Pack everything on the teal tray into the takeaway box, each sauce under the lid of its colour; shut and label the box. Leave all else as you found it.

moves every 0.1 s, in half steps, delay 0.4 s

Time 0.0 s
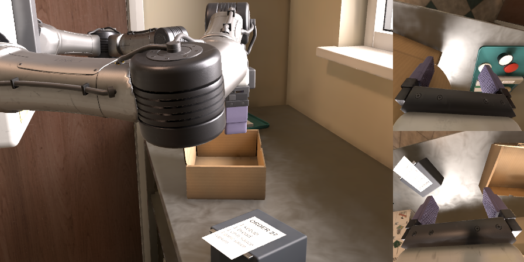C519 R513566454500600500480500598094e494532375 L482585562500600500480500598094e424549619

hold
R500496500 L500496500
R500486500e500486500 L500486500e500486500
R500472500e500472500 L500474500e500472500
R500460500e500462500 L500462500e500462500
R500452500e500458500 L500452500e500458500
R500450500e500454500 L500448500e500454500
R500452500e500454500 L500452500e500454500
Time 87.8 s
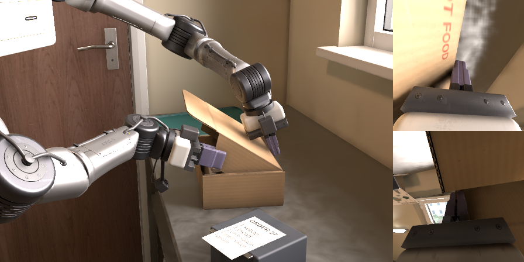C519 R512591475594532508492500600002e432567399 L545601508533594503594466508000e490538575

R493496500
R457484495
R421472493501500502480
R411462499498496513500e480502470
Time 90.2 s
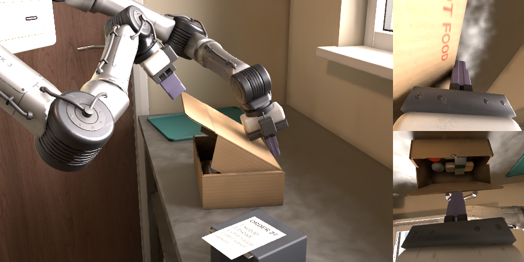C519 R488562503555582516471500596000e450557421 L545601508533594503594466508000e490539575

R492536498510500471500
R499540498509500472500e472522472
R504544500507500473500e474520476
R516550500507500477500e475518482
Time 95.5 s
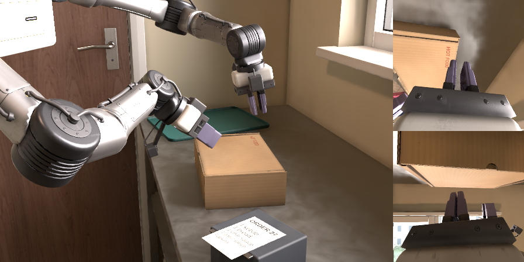C519 R509587493573566518465514593002e447557406 L538582532519598501598481509013e483524599

R494490439483486471500e471486440
R495492440484486472500e467486440 L500500500
R493492441484486472500e466484443
R493492441483486471500e466484446
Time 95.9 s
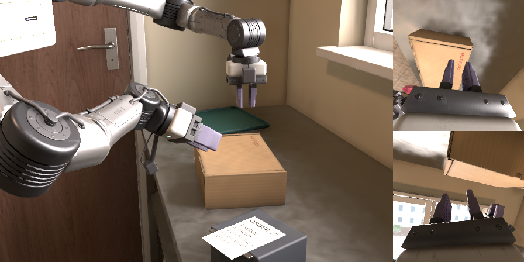C519 R507584478585549519460536584034e443553392 L530579537500600499600500508020e481522602

R493494441483486471500e462486448
R492496440484486472500e459486450
R491498438482486473500e457484451
R491502431476484479500e459472447
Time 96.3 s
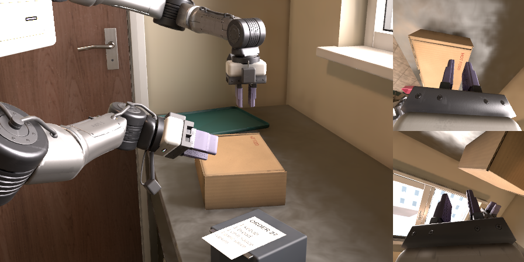C519 R506582465592532523462555574034e436550379 L530579537500600500600500508020e481522602

R490504424473482486500e460462445
R490506420472482489500e457460447
R489510418472482489500e455462452
R489512418471482487500e456464457
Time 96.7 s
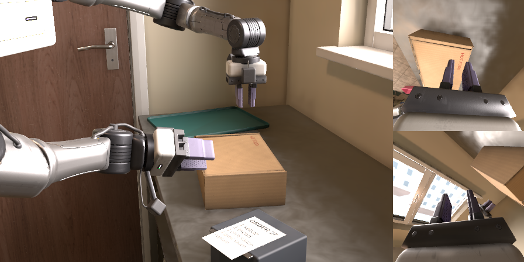C519 R504581451594516530468572561034e427547367 L530579537500600500600500508020e481522602

R488512421471484487500
R488512421471484490500
R488512421471482490500
R490512420472482489500e471466475
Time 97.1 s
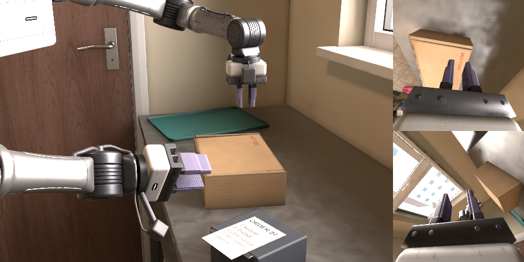C519 R501582434591514540469586539034e418538356 L530579537500600500600500508020e481522602

R490512420471482487500e482460478
R490510420471482487500e489458481
R488510426472484489500
R491506454483490494500
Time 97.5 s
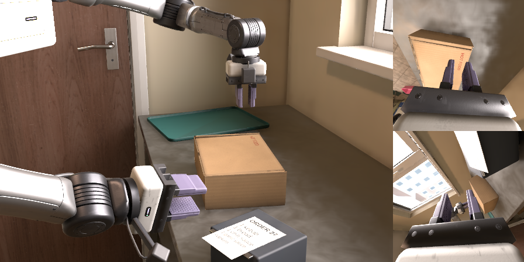C519 R498585416586517548473595515034e408532349 L530579537500600500600500508020e481522602

R499502487
hold
hold
hold
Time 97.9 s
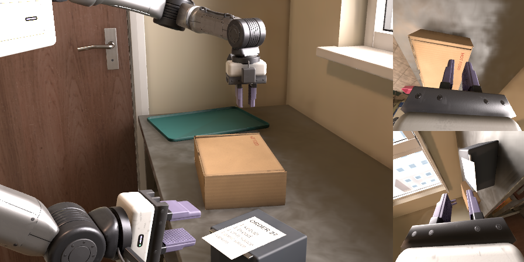C519 R496587399581520555482598491034e405523344 L530579537500600500600500508020e481522602

hold
R513534511
R529564522
R538558533500498500500
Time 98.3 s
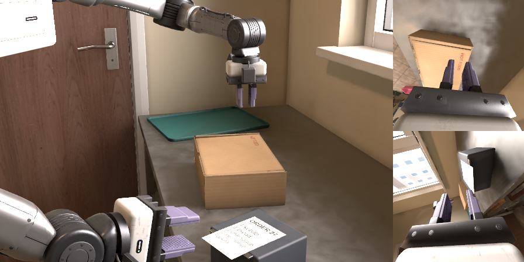C519 R495587397580521556483598488034e405522344 L530579537500600500600500508020e481522602

R543538533
R542518528
R539506526
R525500518
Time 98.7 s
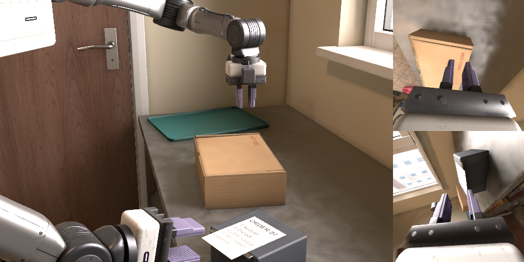C519 R498595399580521556482598488034e410527347 L529579536500600500600500508020e481522602

hold
hold
R498500497500500500466
R500500500
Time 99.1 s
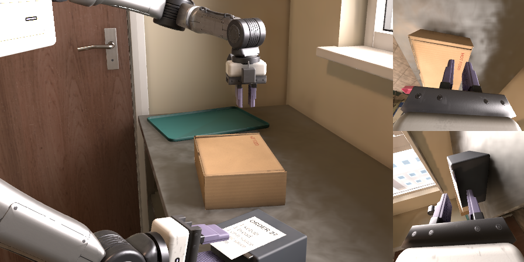C519 R508600406580521556483598488034e419532354 L530579537500600500600500508020e481522602

hold
hold
hold
hold
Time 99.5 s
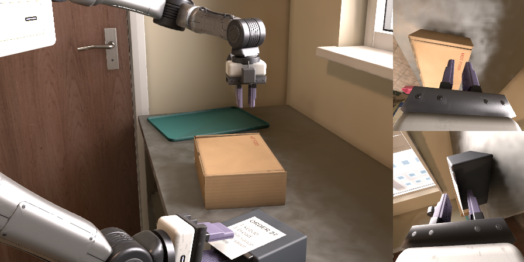C519 R508600407580521556482598488034e420533354 L530579537500600500600500508020e481522602

hold
hold
R499500498
R491498493
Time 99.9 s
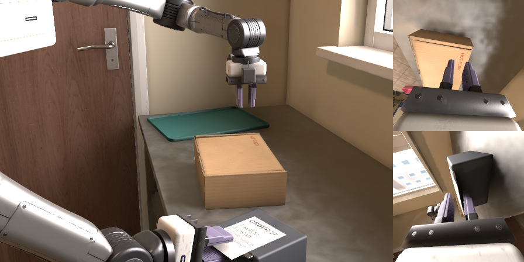C519 R509600407580521556483598488022e420533354 L530579537500600500600500508020e481522602

R484488489
R480472486
R487458489500500500500
R494450494
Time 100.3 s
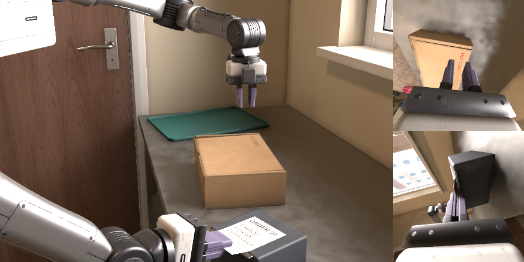C519 R509599407580520557483598488000e419533354 L530579537500600500600500508020e481522602

R496442498
R496442498
R496446498
R497466499
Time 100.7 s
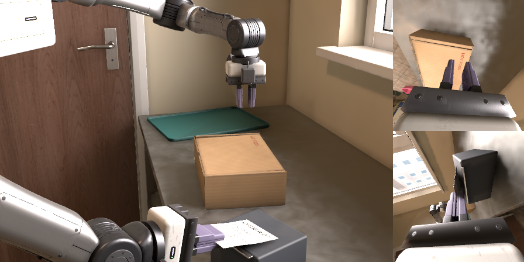C519 R505594405580521556482598488000e415529350 L529579537500600500600500508020e481522602

hold
R501500502
hold
hold
